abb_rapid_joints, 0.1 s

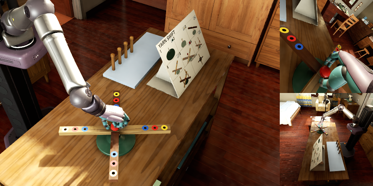R joints 28 60 -10 66 57 53 -101, 635 -255 101, 0 0 -100, 83 55 0, 43, tips 16 18 124, 23 76 126, 6 76 125, -10 41 66, -21 39 60. Torso joints 696. Camera 929 -912 979, -20 69 -69, 96 29 2
MoveAbsJ [28.5,59.7,-10.3,65.7,56.5,53.4,-101.0], vmax, fine, tool0;
g_MoveTo 42.9;
Set_thumb [15.5,18.1,124.0];
Set_index [23.4,76.1,125.6];
Set_middle [6.1,75.9,125.2];
Set_ring [-10.2,40.6,65.7];
Set_little [-21.2,38.8,59.7];
Set_torso [696.1];

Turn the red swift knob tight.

MoveAbsJ [28.5,59.7,-10.3,65.7,56.5,53.4,-100.9], vmax, fine, tool0;
g_MoveTo 29.5;
Set_thumb [14.5,28.1,124.0];
Set_index [23.4,65.1,125.6];
Set_middle [6.1,64.9,125.2];
Set_ring [-10.2,40.6,65.6];
Set_little [-21.5,38.8,59.7];
